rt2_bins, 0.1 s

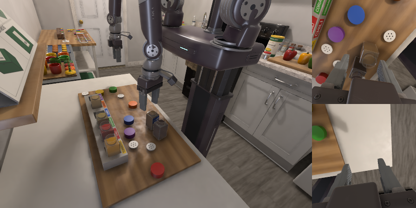R 266 -438 163, 0 0 -100, 0 -100 0, 56. L 283 67 139, 1 0 -100, -93 -37 -1, 60. Base. Camera 525 525 495, -43 -71 -57, -88 47 7

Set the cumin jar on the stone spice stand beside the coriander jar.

0 128 128 128 128 128 128 102 125 129 125 128 128 125 91 128 128 128
